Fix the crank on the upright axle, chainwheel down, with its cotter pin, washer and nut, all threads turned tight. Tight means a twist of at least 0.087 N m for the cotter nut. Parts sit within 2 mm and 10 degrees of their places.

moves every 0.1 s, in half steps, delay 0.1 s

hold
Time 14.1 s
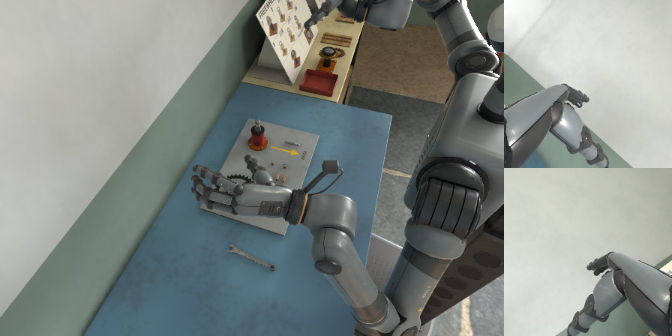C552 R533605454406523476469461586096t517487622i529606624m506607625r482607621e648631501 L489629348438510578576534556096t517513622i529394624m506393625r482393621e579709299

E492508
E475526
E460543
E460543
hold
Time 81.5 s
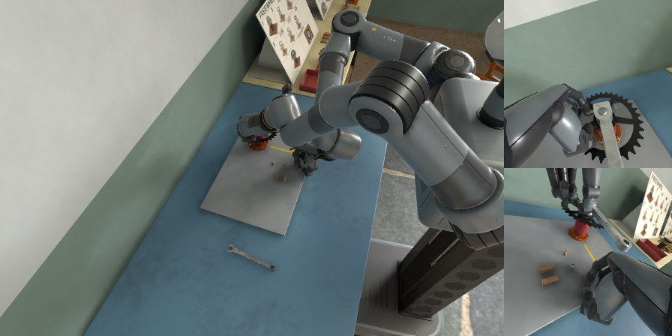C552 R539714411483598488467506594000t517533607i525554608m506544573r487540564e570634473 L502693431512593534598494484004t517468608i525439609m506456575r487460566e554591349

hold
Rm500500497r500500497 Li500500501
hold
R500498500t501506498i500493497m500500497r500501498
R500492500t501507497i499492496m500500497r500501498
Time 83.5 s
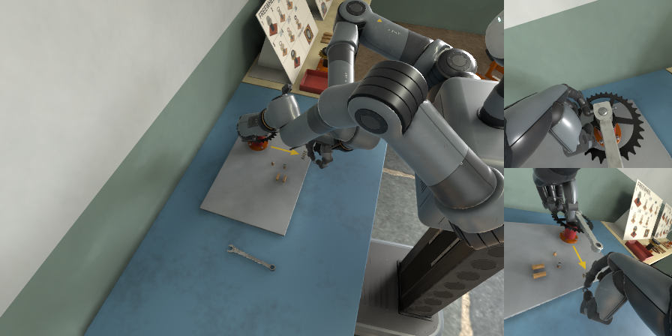C552 R549702411482598488466505594000t517533608i525554610m506545566r487542558e573626475 L501693431512593534598493483004t517468608i525440608m506456575r487460566e554590349

R523408570t501506497i500494496m500500498r500500499
R516406574499502498500t501507497r500501498
R506412573496506495500t501508497i499493496
R498424567492510492500t501508496i499492495m500500499
R489442557483520484500r500500499 Li500501500
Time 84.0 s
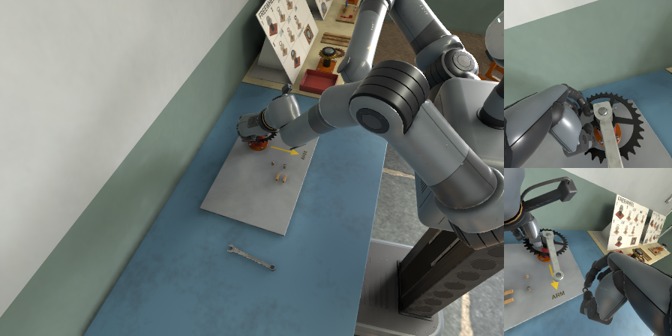C552 R555678429483598487468507595000t517533608i525554609m506545565r486543557e602612491 L502693431512593534598494484004t517468608i525439609m506456575r487460566e554590349

R484460546475532476500
R481472538469540471500m500500499
R481476536467544470500
R480478534467544470500
R480480532469542471500
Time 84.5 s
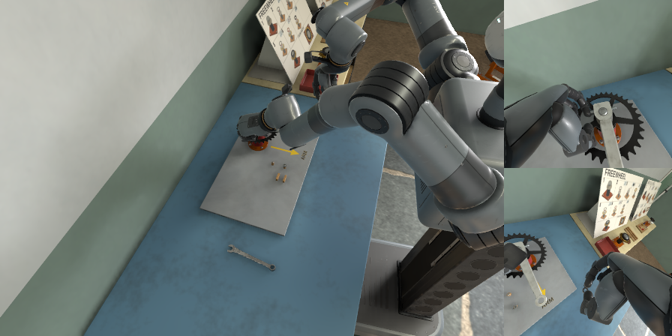C552 R551667440498594467501533594000t517533608i525554609m506545564r486543557e613614495 L501693431512593534598494484004t517468608i525440609m506456575r487460566e554590349

R479486529469542471500 Li500500499
R473494524467544470500e481508499
R470498521467544470500
R470500521467542470500 Li500499500
R470502519467542472500
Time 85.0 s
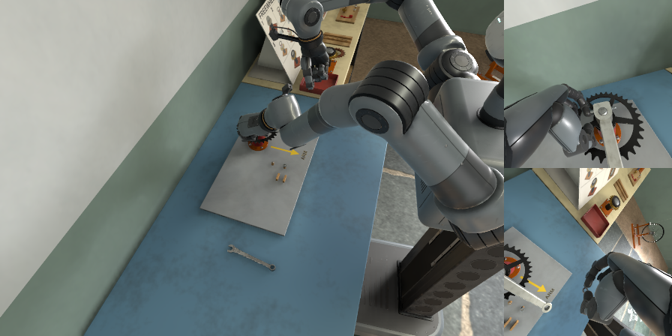C552 R546663446504582442543550575000t517533608i525554609m506545563r486543557e609616495 L502693431512593534598494484004t517468608i525440608m506456575r487460566e554590349

R470502519467542472500
R467508515467544470500
R463514510467544470500 Li500500501
R461518509467544472500
R458520507467542472500
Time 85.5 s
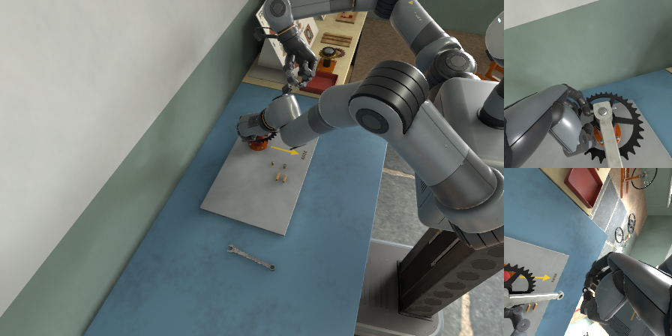C552 R535663449496557418583547529000t517533608i525554609m506545563r486543557e602623495 L502693431512593534598494484004t517468608i525439609m506456575r487460566e554590349

R455526502465542472500
R451534495465544472500e474538497
R446540492467544472500
R442546487467544472500
R442552485470540473500
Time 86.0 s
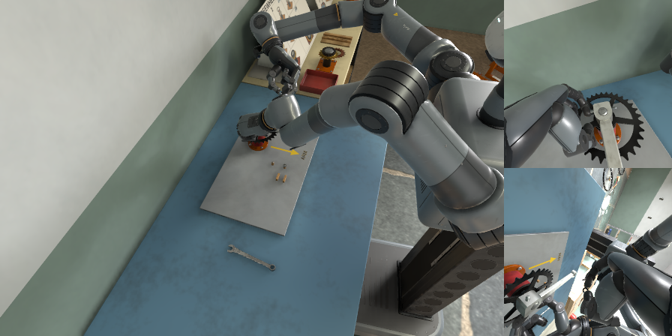C552 R523669449477537410595526486000t517533608i525554609m506545563r486543557e596634494 L501693431512593534598494484004t517468608i525439609m506456575r487460566e554590349

R447552488473536476500
R459552495481526484500
R475552501492514494500
R484548502498504499500 Li500501500
R488542503
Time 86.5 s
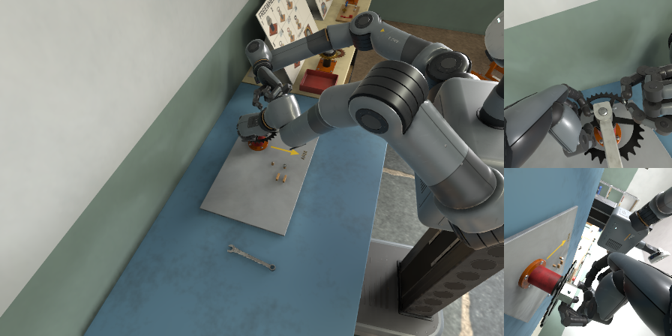C552 R509684447456524413589499454000t517533608i525554609m506545563r486543557e590646491 L501693431512593534598494484004t517468608i525439609m506456575r487460566e554590349

R493528504
R497514503
hold
hold
Ri499493496 Li500500499
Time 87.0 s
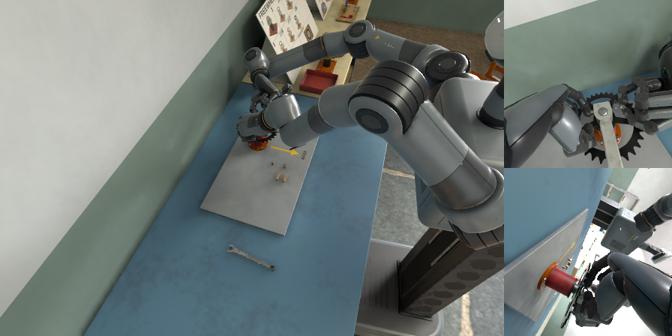C552 R507690448456523413589499454000t517533608i525554609m506545563r486543557e587651489 L501693431512593534598494484004t517468608i525440609m506456575r487460566e554590349

Rt502505497i500495497 Li500499499
Rt502504498i500496498m500500501r500500501
Rm500500502r500499502
Rm500500503
Li500500501
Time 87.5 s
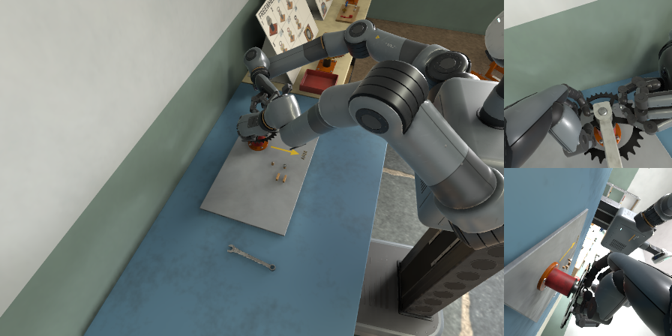C552 R507690448456524413589499454000t518533608i525554609m506544564r486542557e587651489 L502693431512593534598493484004t517468608i525439608m506456575r487460566e554590349

R500498500
R501498498501500502500
R500496494499500502500
R500496494499502502500
R500496494
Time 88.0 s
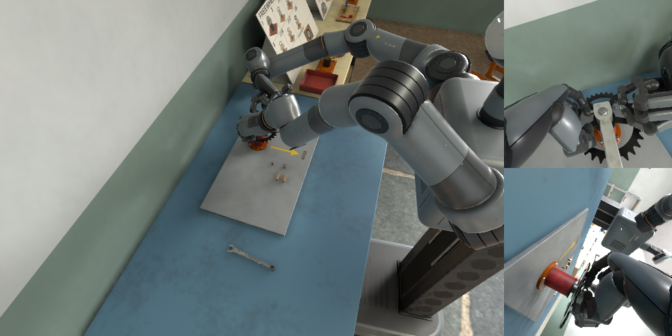C552 R507690447455523413589499454000t518533608i525554610m506545566r487542558e587650489 L501693431512593534598494484004t517468608i525439609m506456575r487460566e554590349

R500496494499500502500
hold
hold
hold
R499500498 Li500501500
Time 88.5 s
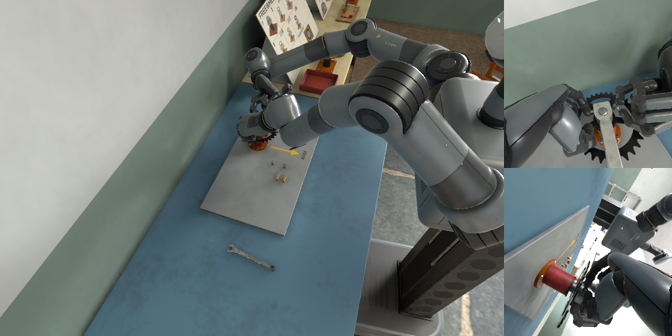C552 R507689446455522413589500454000t518533608i525554610m506545566r487542558e588650489 L501693431512593534598494484004t517468608i525439609m506456575r487460566e554590349

R499500496
R497500497
R497498497
R499498496
R499500496
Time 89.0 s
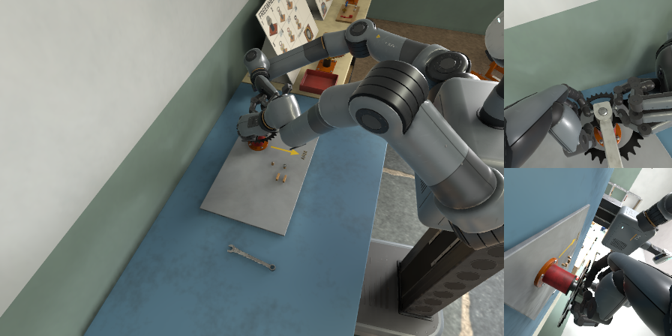C552 R506689445455522413589500454000t518533608i525554610m506545566r487542558e587650489 L501693431512593534598494484004t517468608i525440609m506456575r487460566e554590349

R499500498
R499500498
R499500498 Li500499500
R499498498
hold
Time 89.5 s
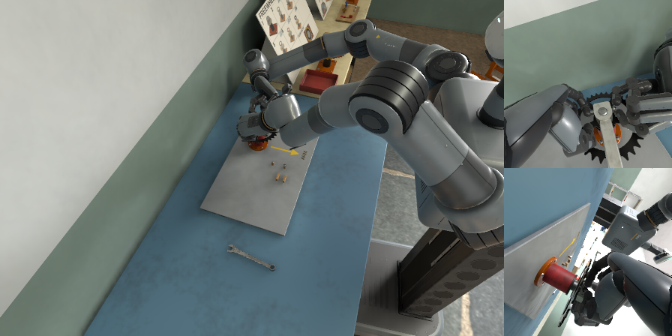C552 R506689444455522413589500454000t518533608i525554610m506545566r487542558e587650489 L501693431512593534598494484004t517468608i525440609m506456575r487460566e554590349

hold
hold
R499500498
R499500496
R499500496
R499500496 Li500501500
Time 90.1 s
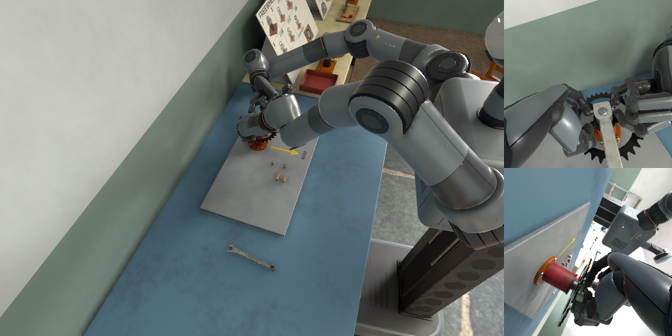C552 R506689444455522413589500454000t518533608i525554610m506545566r487542558e587650489 L501693431512593534598494484004t517468608i525439609m506456575r487460566e554590349

hold
hold
hold
hold
Rt500502499i500498499
Rt500501500i500499500
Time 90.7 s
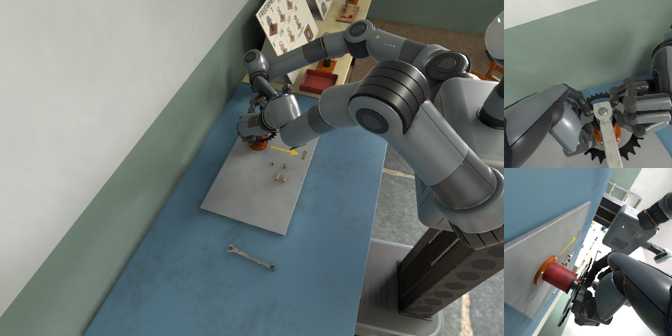C552 R505689443455522413589500454000t518533608i525554610m506545566r487542558e587651489 L501693431512593534598494484004t517468608i525440609m506456575r487460566e554590349

Rt500499500i500501500
Rt500498500i500502500 Li500500501
Rt500497500i500503500
Rt500495500i501508500m500499503r500499503
Rt500497500m500500505r500499505
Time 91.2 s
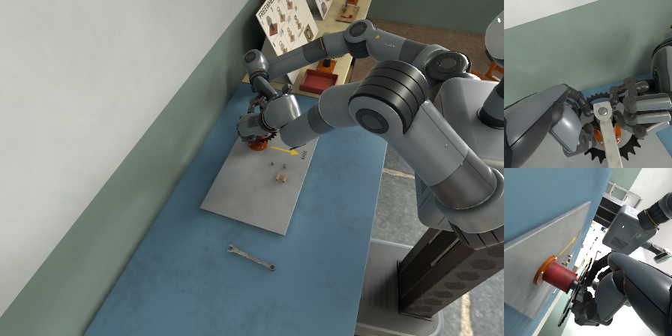C552 R505689443455522413589500454003t518531608i525557610m506544566r487542559e587651489 L501693431512593534598494484004t517468608i525440610m506456575r487460566e554590349

Rt500499500m500500506r500499506 Li500499500
Rt500501500m500500505r500499505
Ri500500499 Li500499499
Rm500500502r500500502 Li500500499
hold
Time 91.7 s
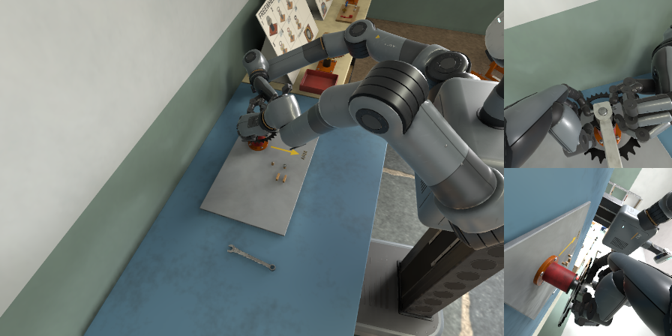C552 R505689443455522413589500454007t518529608i525562609m506544574r487540566e587651489 L501693431512593534598494484004t517468608i525439609m506456575r487460566e554590349

hold
L497490490t500503500i500497500e496496486
L495478481499504502500t500509501i501490500e493492467
L492472469496518509500e486492448
L491472459494532514500i501494500e485492438
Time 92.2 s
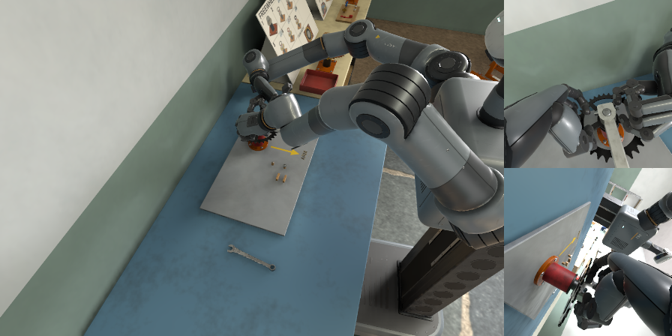C552 R505689444455521413589500454007t518530608i525562609m506544575r487540567e587651489 L501690429511594533598495481012t517473608i526433609m506456575r487460566e553590345

L493476452491542519500t500502499i500499500e485494430
L495478452490550524500e486500427
L495480452488552526500e488502427
L495480452488554526500
L495480452488554524500
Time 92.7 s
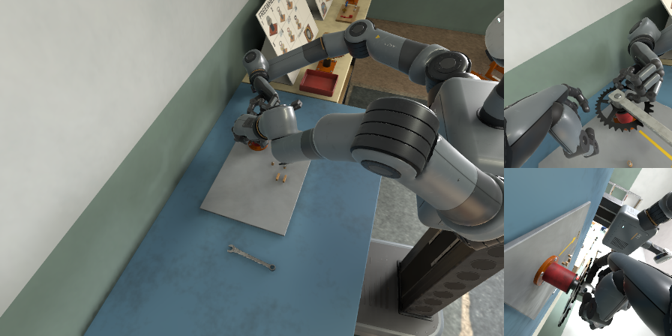C552 R505689443455522413589500454007t518530608i525562609m506544575r487540567e587650489 L499684415503598521581510442017t517477607i526430609m506456575r487460566e550589327

L494480450488554524500
L497478451488554524500
L497480451488552524500
L495480452488552526500
L495480450488554526500
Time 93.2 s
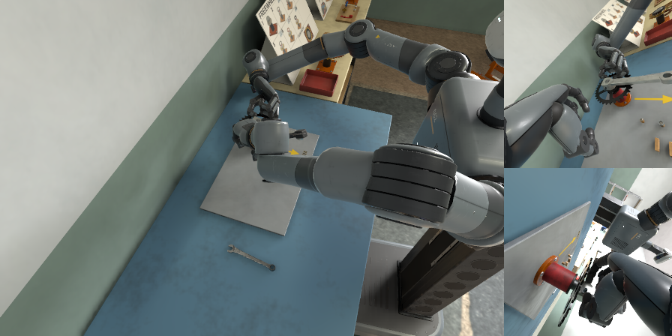C552 R505689443455522413589500454007t518530608i525562609m506544575r487540567e587650489 L498679402487598511540516410017t517477607i526430609m506456575r487460566e550591309

L496480449488554524500
L497482451487550522500
L497484457489544520500e506514463
L497486468492536517500e501520466
L497492482494520508500e499516480
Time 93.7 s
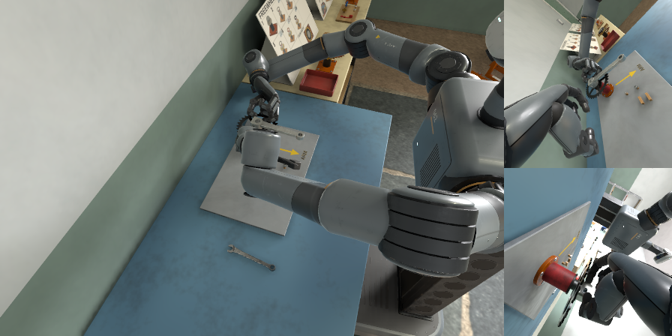C552 R505689443455522413589500454007t518530608i525562609m506544575r487540567e587650489 L497674389470595511493509401017t517477607i526430609m506456575r487460566e552594296

L498496494e498506494
hold
L501500502500500500500
L500500500
hold
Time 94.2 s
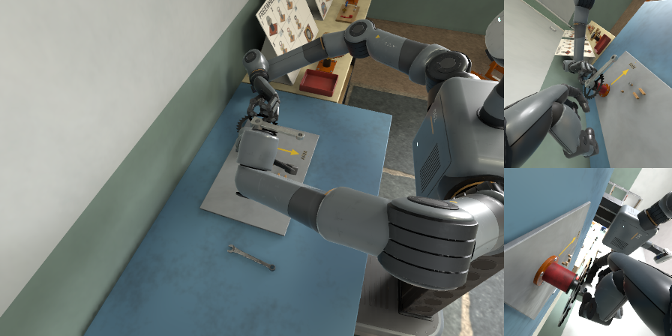C552 R505689443455522413589500454007t518530608i525562609m506544575r487540567e587650489 L497674388469594511487507401017t517477607i526430609m506456575r487460566e552596293

hold
hold
R507484502
R514468505t500498499i500502500
R516458506
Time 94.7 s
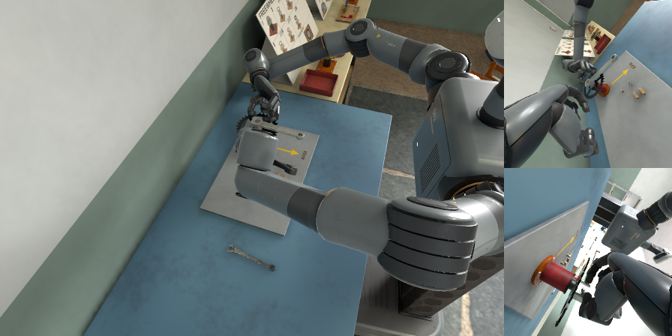C552 R506687444455522413589500454007t518530608i525562609m506544575r487540567e587650489 L496674388469594511487507401017t517477607i526430609m506456575r487460566e552596293

R516462504t500499500
R509476502
hold
R500500500
hold
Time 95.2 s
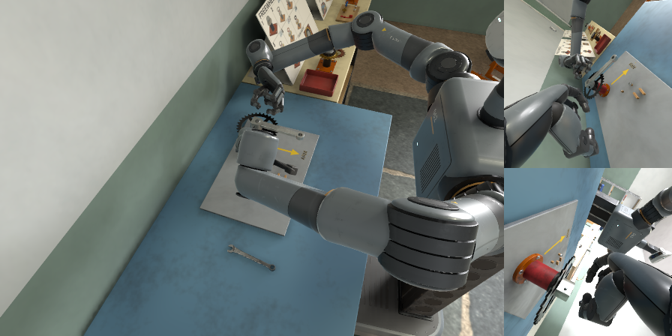C552 R509680444455522414589500454009t518528608i526564609m506544575r487540567e591646492 L496673388469594511487507401017t517477607i526430609m506456575r487460566e552596293

hold
R501498498501500498500
R502496493504498493500
R504494484508496485500
R508490475513496478500
R510484468517496472500
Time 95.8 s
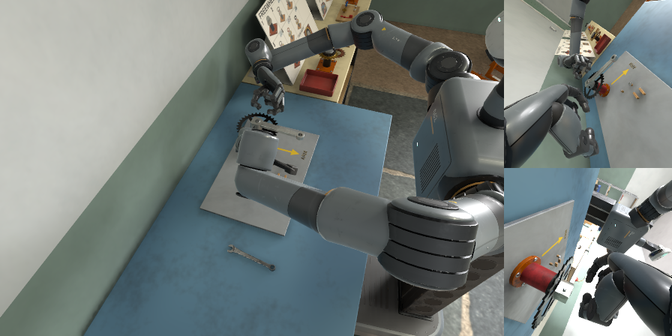C552 R509680443457527414589497455009t518528608i526564609m506544575r487540567e590645491 L496673388469594511487507401017t517477607i526430609m506456575r487460566e552596293

R513482465522494467500e486482495
R517480462527494462500e485484492
R520476459533496456500e485476490
R523472456539500454500e484468488
R528472457544504455500e486462487
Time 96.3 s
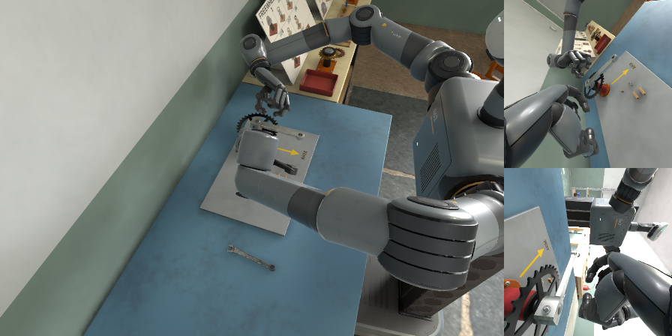C552 R514676434475557422587479456009t518528608i526564609m506544575r487540567e587639489 L496673388469594511487507401017t517477607i526430609m506456575r487460566e552596293

R529470461549508458500e484466486
R530468465551510459500e488462485
R531468469552514461500e485464483
R529468471553518467500e489464484
R526468474552522471500e491462484
